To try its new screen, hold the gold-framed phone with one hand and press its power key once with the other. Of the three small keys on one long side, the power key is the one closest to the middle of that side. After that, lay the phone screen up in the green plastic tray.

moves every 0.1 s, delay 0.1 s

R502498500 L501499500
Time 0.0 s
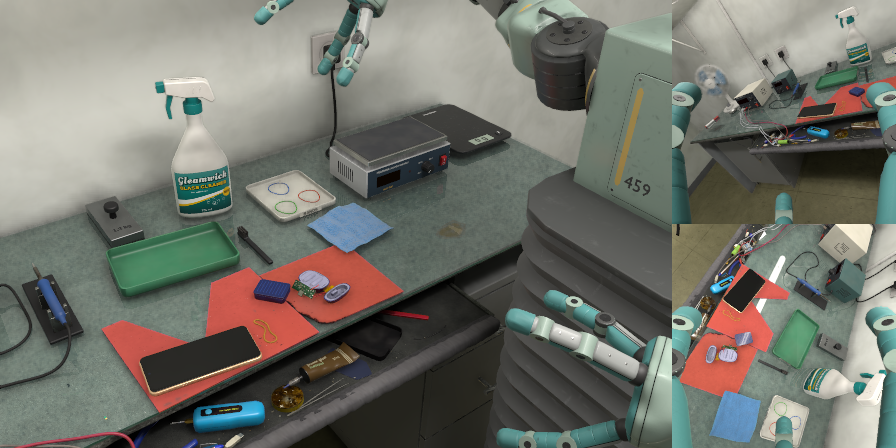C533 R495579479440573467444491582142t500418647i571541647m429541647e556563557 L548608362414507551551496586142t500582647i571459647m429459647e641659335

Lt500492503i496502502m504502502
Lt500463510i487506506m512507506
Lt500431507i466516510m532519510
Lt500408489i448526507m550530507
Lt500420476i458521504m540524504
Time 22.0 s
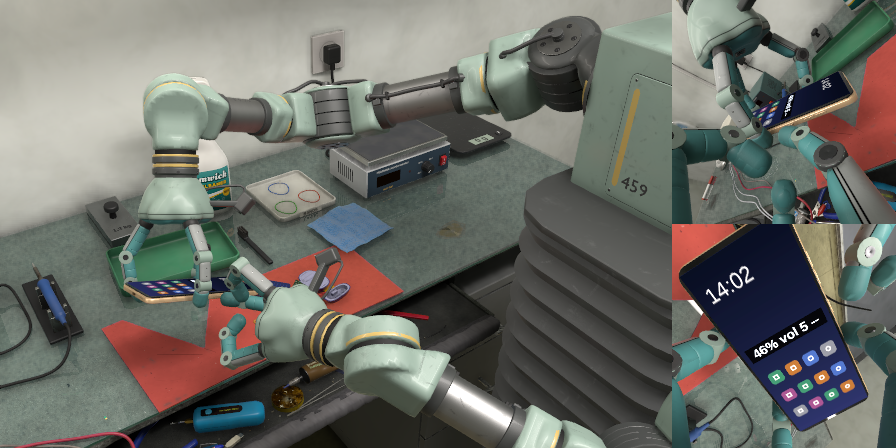C533 R451640425500586449469452418089t500447646i551530647m459520646e502611499 L471636414422519560562541567011t500503648i516490608m484491608e580642354

R497503517504502499500 L541471467t500497498
R494505525506502499500 L544468466e525502463
R491509536509503499500 L544467466e525499463
R487512545511504498500 L544468467e525497464
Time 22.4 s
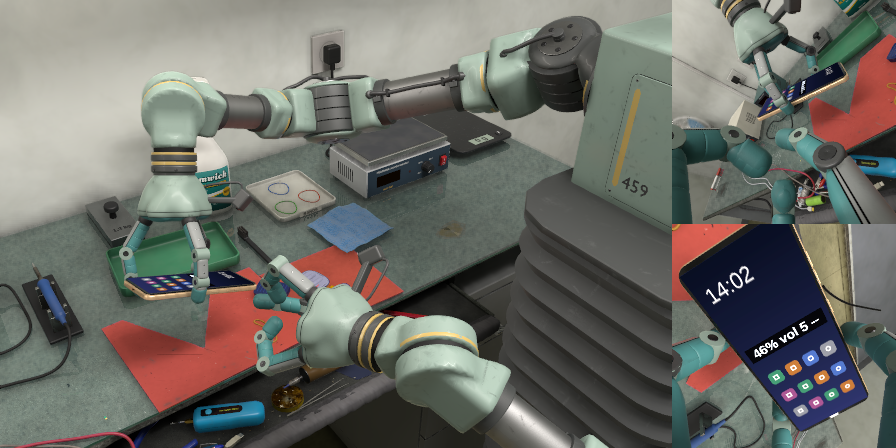C533 R449642430500589454467456417089t500447646i551530647m459520646e502610500 L484627403422519560562541567009t500500647i516490608m484491608e588643343

R484516553513505498500 L538472471e522494468
R482517558514506498500 L531477476
R482518561514506498500 L519486486
R482518562515506498500
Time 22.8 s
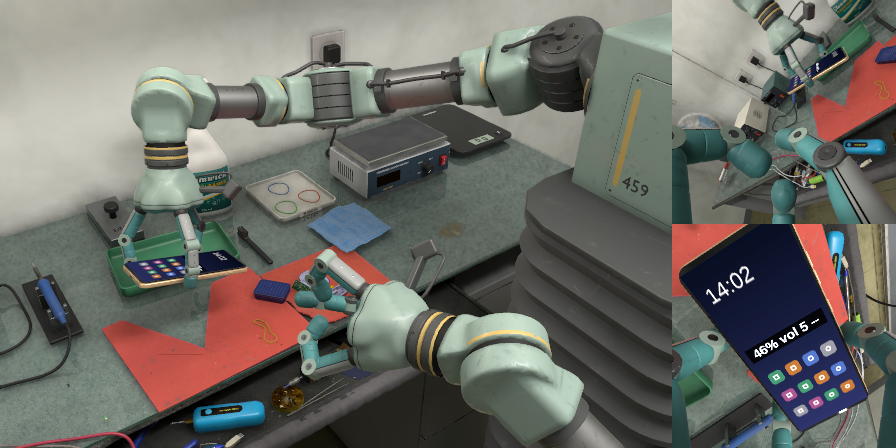C533 R443648449500594467461470413089t500447646i551530647m459520646e502606505 L496618393422519560562541567009t500500646i516490608m484491608e596642332

R482518562515506498500 L503497499
R482518561515507499500
R483517558514507499500
R485516554514506499500
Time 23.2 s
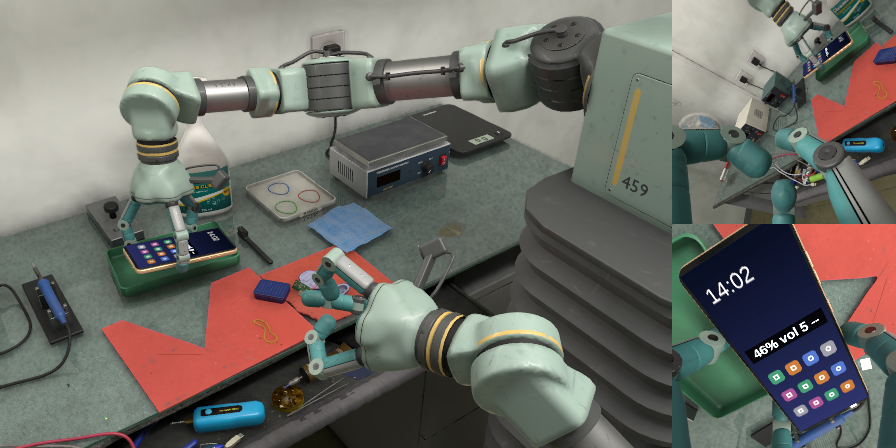C533 R435657473500599486453487413089t500447646i551530647m459520646e502601507 L497617392422519560562541567009t500500646i516490608m484491608e597641330

R487513547512505499500
R490510538510504500500
R493506527507503500500 L502499500
R496503518505502500500
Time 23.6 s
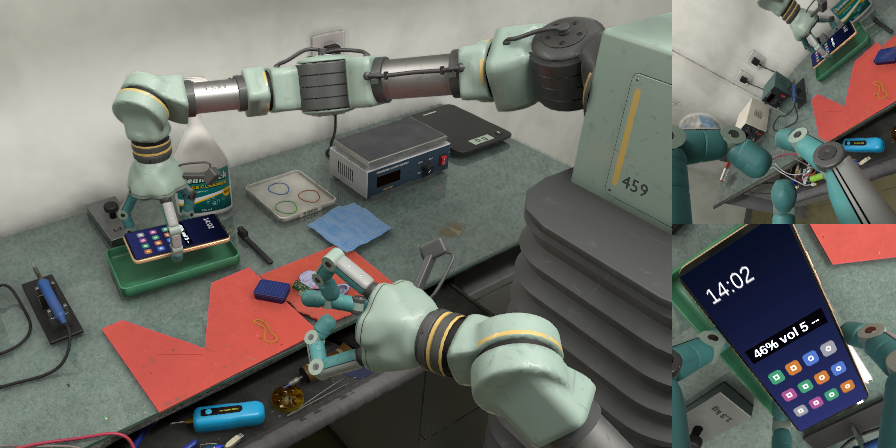C533 R431661488501600498448498415089t500447646i551530647m459520646e500600504 L497617392422519560562541567009t500500646i516490608m484491608e597641330

R499501510
hold
hold
hold
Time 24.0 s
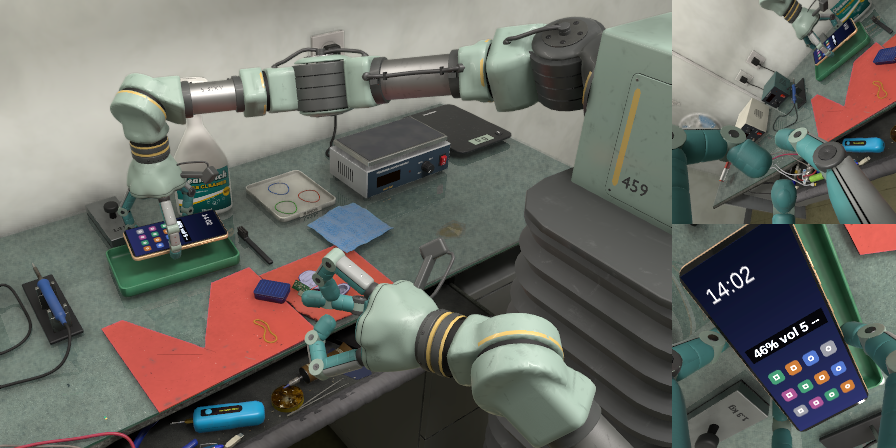C533 R430662491501600500447501415089t500447646i551530647m459520646e500599503 L497618392422519560562541567009t500500646i516490608m484491608e598641330

hold
R502499498500500501500
R501501497500499501500
R500506497e497500491
R499510497e496499487
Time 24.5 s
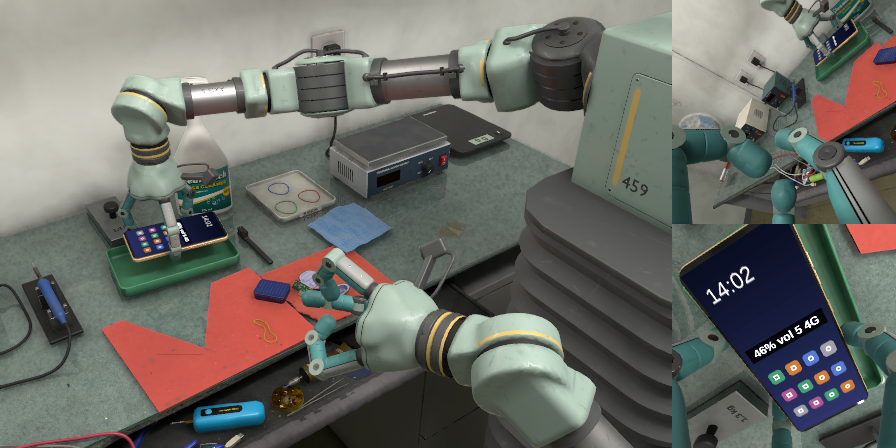C533 R430663490500600500448500415089t500447646i551530647m459520646e500600502 L497618392422519560562541567009t500500646i516490608m484491608e598641330

R500513498
R501513499
R502512500
R502509499
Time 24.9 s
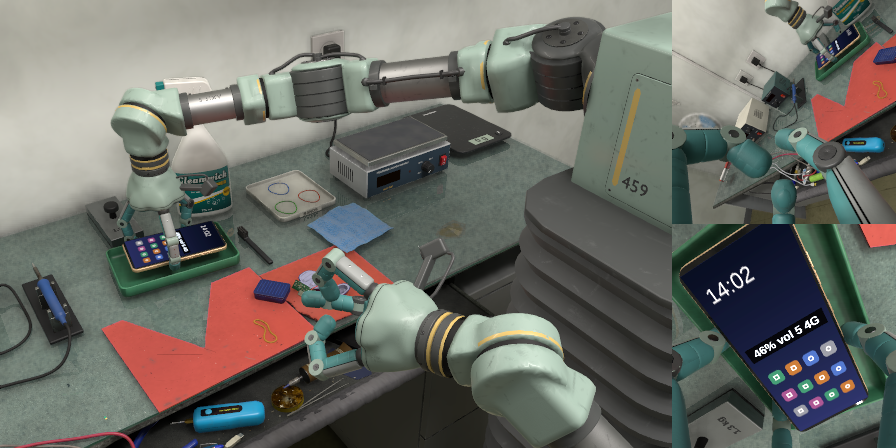C533 R429669490500600500448500415089t500447646i551530647m459520646e499601500 L497618392422519560562541567009t500500646i516490608m484491608e598641330

R503506500
R503503499
R503500500
hold
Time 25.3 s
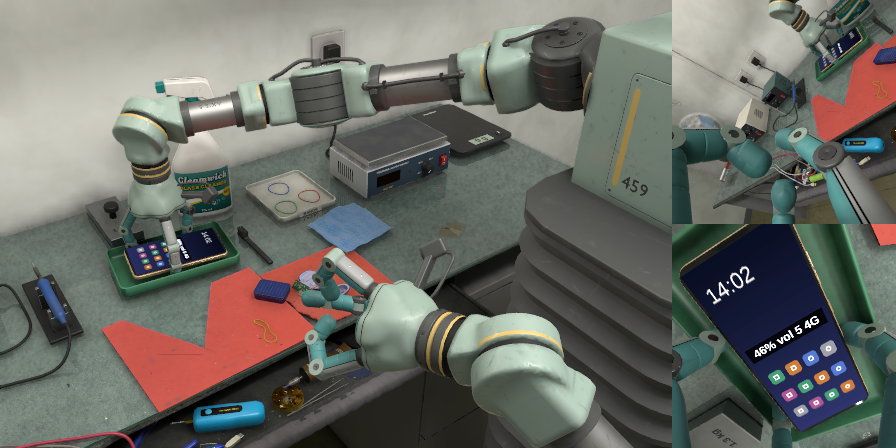C533 R429671490500600500448500414089t500447646i551530647m459520646e499602499 L497617392422519560562541567009t500500646i516490608m484491608e597641330

hold
R502499500t500504500i491493500m505500500
Rt500501500i497498500m502500500
Rt500499500i501500500m499500500
Rt500498500i501501500m497501500
Rt500497500i502501500m496502500
Rt500496500i503502500m495503500
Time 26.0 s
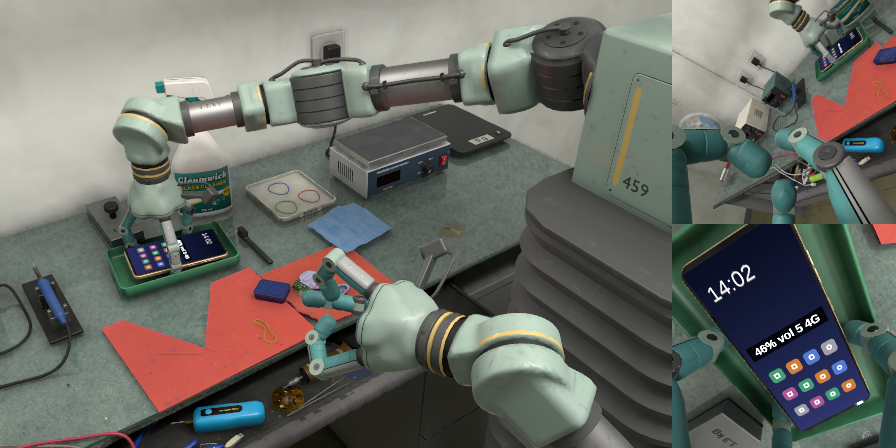C533 R429671490500600500448500414092t500445647i553531646m459520646e499602499 L497617392422519560562541567009t500500646i516490608m484491608e597641330

Rt500489500i509505500m483512500
Rt500492500i509504500m481514500
Rt500495500i509504500m482514499
Ri508504499m492507499
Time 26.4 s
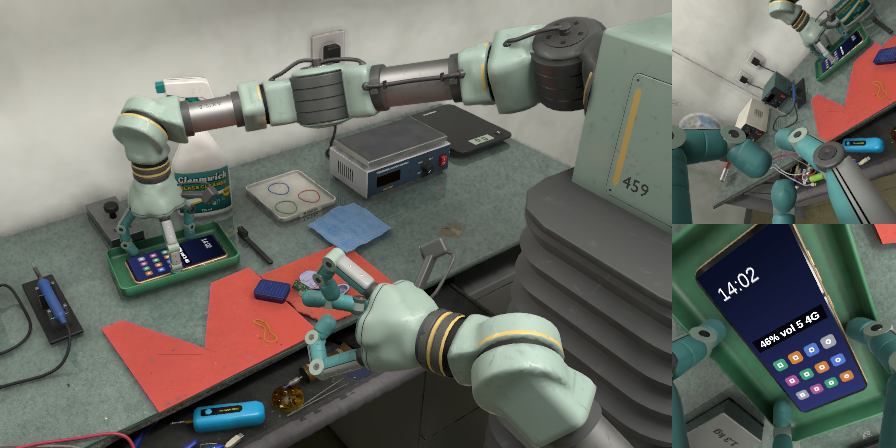C533 R429671490500600500448500415111t500436647i557534647m447529647e499602499 L497617392422519560562541567009t500500646i516490608m484491608e597641330

Ri508503499m498502499
Ri508503498m500499500
Ri508503498m500498500
Ri504501498m501497500
Ri500499499m502497500
Ri499499499
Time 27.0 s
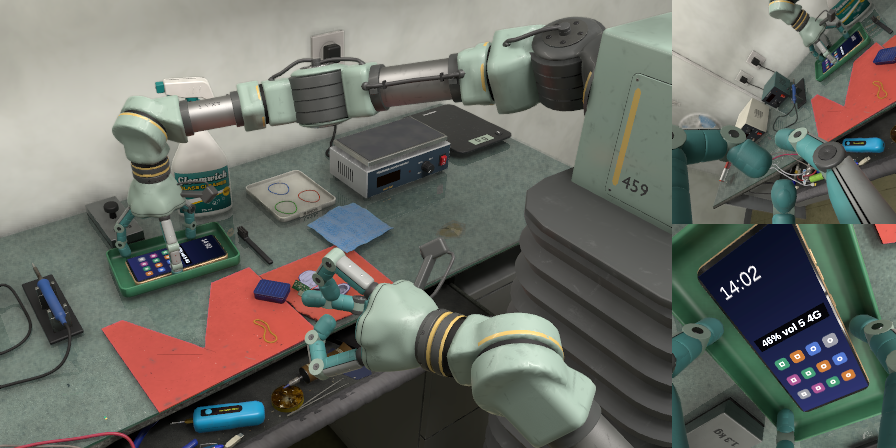C533 R429671490500600500448500415117t500436647i559534647m442535646e499602498 L497617392422519560562541567009t500500646i516490608m484491608e597641330

R503498498i497498499m502498500
R503494499t500501500i498499500m505497501
R503489499500500501500t500505500i494497501m508495501
R504480500500500502500t500499500i501500500m499500500
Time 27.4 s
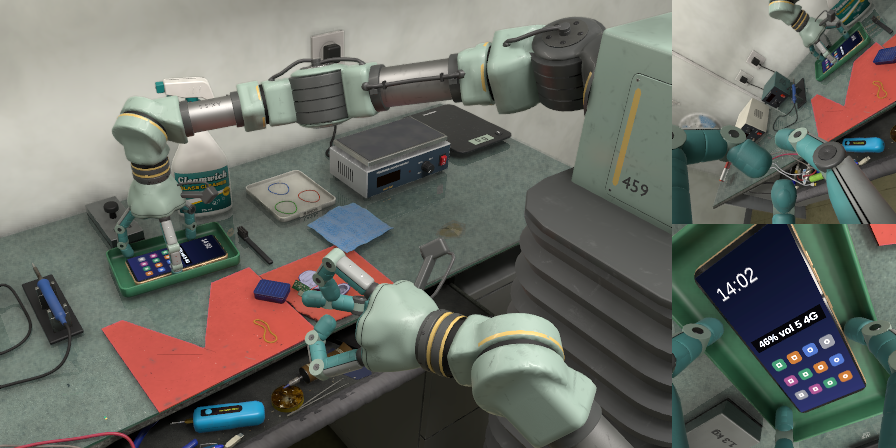C533 R429671489500600500448500414111t500436647i556532647m446532647e499602499 L497618392422519560562541567009t500500646i516490608m484491608e598641330

R507473500500500504500t500497500i502501500m496502500
R511470499501500508500 L502498500
R516470499502500511500m497502500
R521470498502500514500t500497500i503502500m497502500
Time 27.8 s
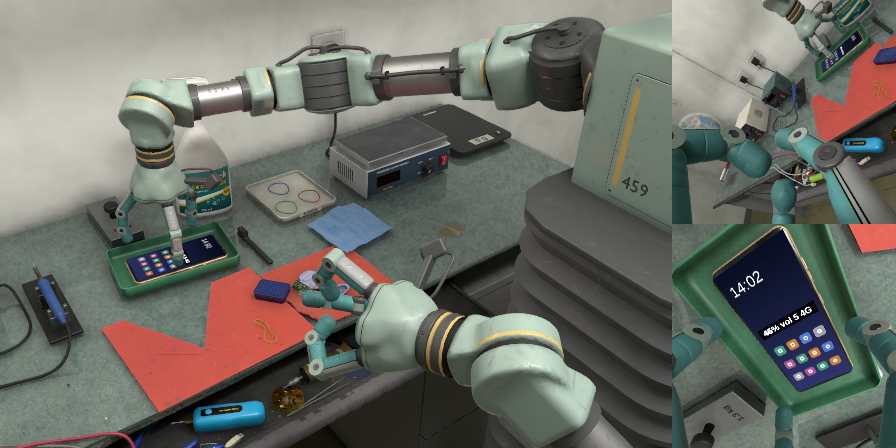C533 R431661489492600501448497414114t500435647i556532647m444533647e503599511 L497617392422519560562541567009t500500646i516490608m484491608e598641330

R524468497502500517500
R527466496502500520500t500496500i504502500m496502500
R529465495502499521500
R527468495502499520500t500497500i502502500
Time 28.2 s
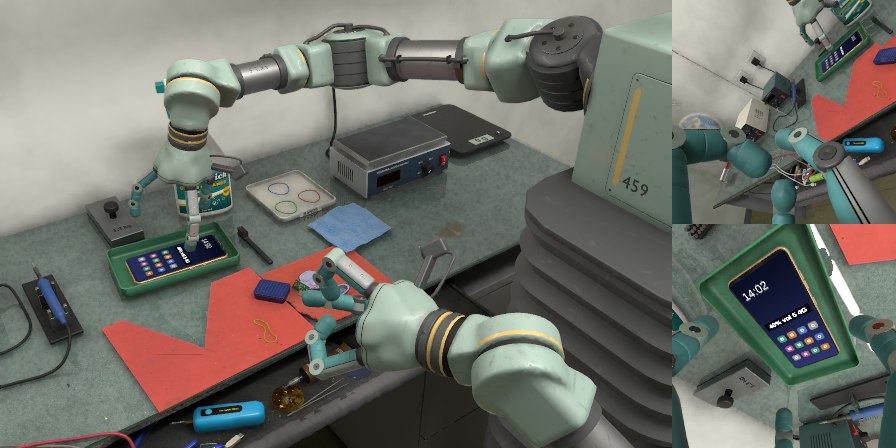C533 R438652489474596504449490414121t500431647i560534647m441534647e511596524 L497617392422519560562541567009t500500646i516490608m484491608e598641330

R522474496501499516500
R515483497501500511500m499501500
R508490498
hold
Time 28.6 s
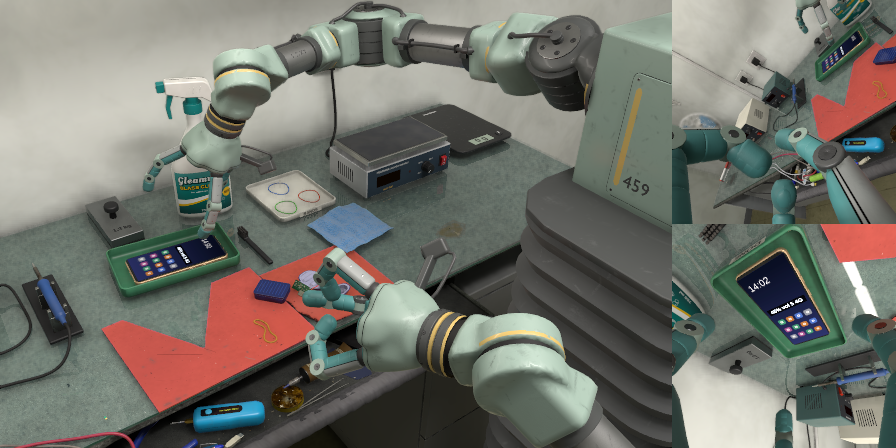C533 R444644488456590506453482414126t500429647i561536647m439535647e519590536 L497617392422519560562541567009t500500646i516490608m484491608e598641329

hold
hold
hold
hold
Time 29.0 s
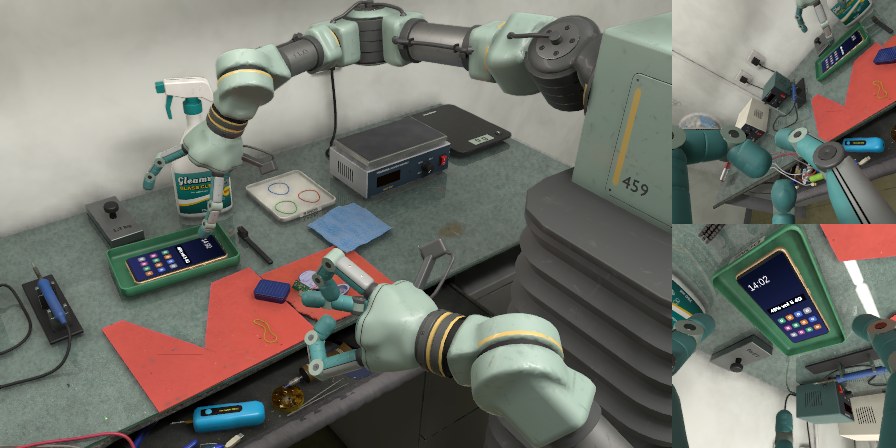C533 R444644488456590506453482414126t500429647i561536647m439536647e519590536 L497617392422519560562541567009t500500646i516490608m484491608e597641330

hold
hold
hold
hold
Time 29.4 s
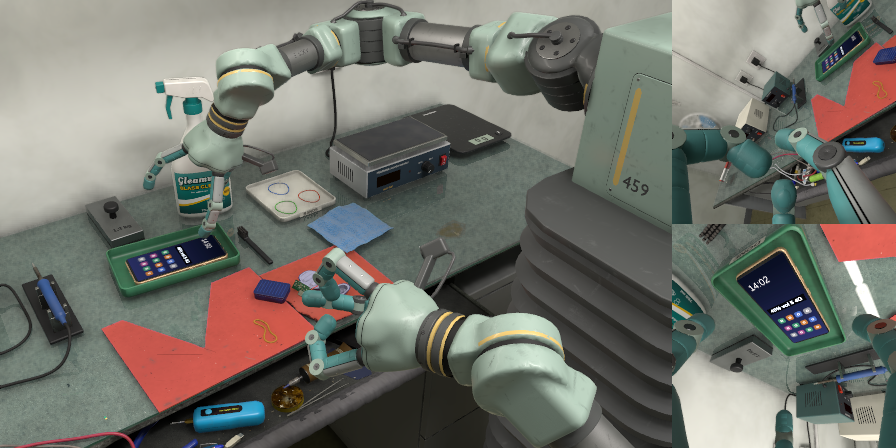C533 R444644488456590506452482414126t500429647i561536647m439536647e519590536 L497617392422519560562541567009t500500646i516490608m484491608e597641330

hold
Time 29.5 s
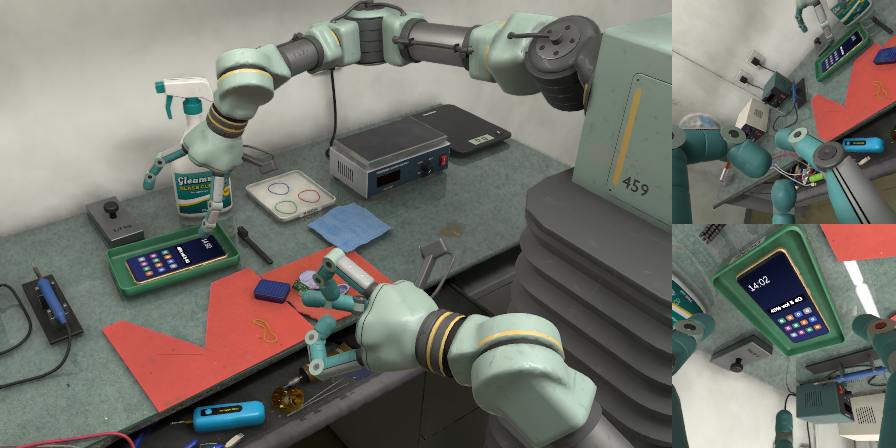C533 R444644488456590506452482414126t500429647i561536647m439536647e519590536 L497617392422519560562541567009t500500646i516490608m484491608e597641330

hold
hold
hold
hold
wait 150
done
